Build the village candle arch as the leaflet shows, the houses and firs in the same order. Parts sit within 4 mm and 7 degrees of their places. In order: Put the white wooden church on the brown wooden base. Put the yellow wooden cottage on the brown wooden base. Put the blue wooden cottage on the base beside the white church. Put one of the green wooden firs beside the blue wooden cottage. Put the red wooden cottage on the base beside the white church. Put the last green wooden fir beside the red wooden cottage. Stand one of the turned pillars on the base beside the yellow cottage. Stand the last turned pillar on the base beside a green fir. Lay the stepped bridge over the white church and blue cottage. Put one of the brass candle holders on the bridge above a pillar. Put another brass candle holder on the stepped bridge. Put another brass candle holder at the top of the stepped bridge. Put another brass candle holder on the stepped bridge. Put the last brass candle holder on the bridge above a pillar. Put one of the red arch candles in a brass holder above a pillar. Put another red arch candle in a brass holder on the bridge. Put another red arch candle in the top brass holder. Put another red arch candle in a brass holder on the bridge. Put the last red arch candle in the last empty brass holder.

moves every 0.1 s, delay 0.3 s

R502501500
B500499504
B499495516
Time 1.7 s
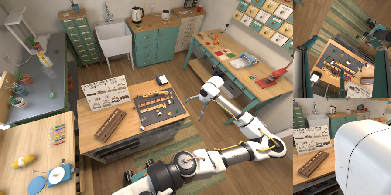C556 R603712370500600500409500459175t500404700i583548700m417548700e642649287

B497491532
R502503501 B496486548
B496482560
B495479569
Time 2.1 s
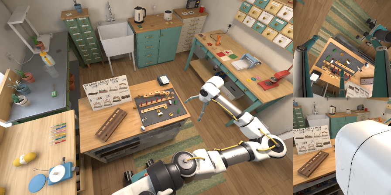C556 R603711371500600500409501459175t500404700i583548700m417548700e643649286

B495478574
B495479575
B496480572
B495480567
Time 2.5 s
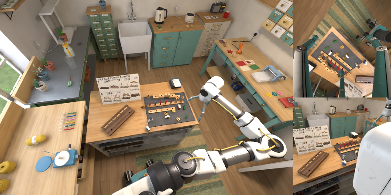C556 R604712371500600500409500459175t500404700i583548700m417548700e643649284

B496484554
B497489539
B498494523
hold
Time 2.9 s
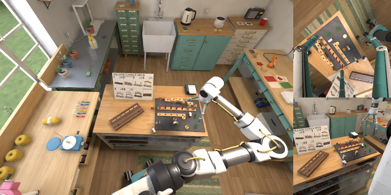C557 R601712366500600499409500459175t500404700i583548700m417548700e640649278

hold
hold
hold
hold
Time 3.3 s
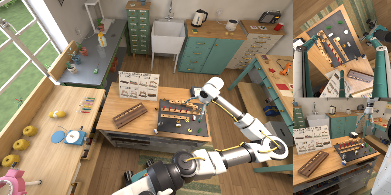C557 R600712366500600500409500459175t500404700i583548700m417548700e640649280

hold
hold
R495498499500497500500t500504500i496498500m504498500
R487495499500494500500t500510500i491495500m509495500
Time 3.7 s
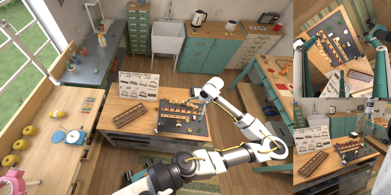C556 R601712366500600500409500459175t500404700i583548700m417548700e641649281

R473493499500488500500t500512500i490494500m510494500
R460494498500484500500t500511500i491495500m509495500
R447498498500479500500t500511500i490495500m509495500
R440501498500476500500t500511500i491495500m509495500
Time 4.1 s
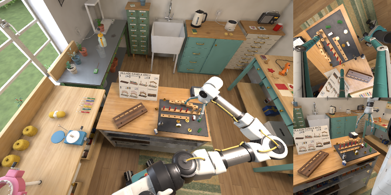C556 R599711367500600500410500456163t500412700i576544700m424544700e641649282

R436506498500475501500t500511500i491494500m509495500
R435511498500474501500t500511500i491494500m509494500
R436518498500474501500t500511500i490494500m510494500
R439525498500474501500t500511500i490495500m510494500
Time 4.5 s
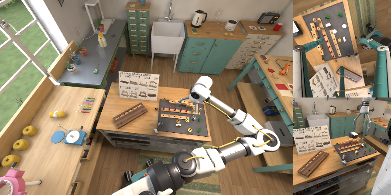C556 R585710366501600500420501440139t500425700i565538700m434538700e639651290

R443533498500474501500t500511500i490495500m510495500
R448541498500474501500t500511500i490494500m510495500
R455549498500474500500t500512500i490494500m510494500
R461555498500474500500t500512500i490494500m510494500
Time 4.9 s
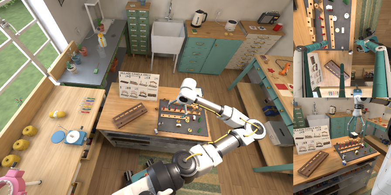C556 R562715366500600500443500418107t500441700i552530700m448530700e634654304

R468559498500474500500t500512500i490494500m510494500
R475562498500474501500t500512500i490494500m510494500
R481565498500474501500t500512500i489494500m511494500e484521520
R486566499501474501500t500506500i489494500m511494500
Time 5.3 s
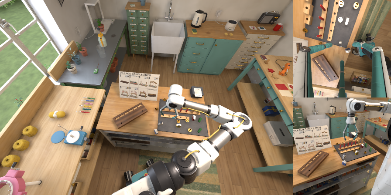C556 R548730365501600500469500405077t500456700i539523700m460523700e628660315

R491565499501475501500t500506500i495497500m505497500
R494561499501476501500i496498500m504497500
R498552499500480501500t500508498i492495498m508495498
R500541499500484501500t500501500i498499500m502499500
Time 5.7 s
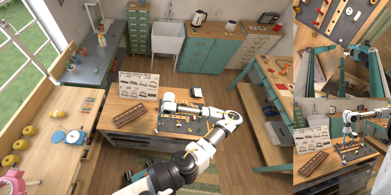C556 R541750365501600499497499400049t500469700i526515700m473515700e624667321

R501526499
R501514499501495500500
hold
hold
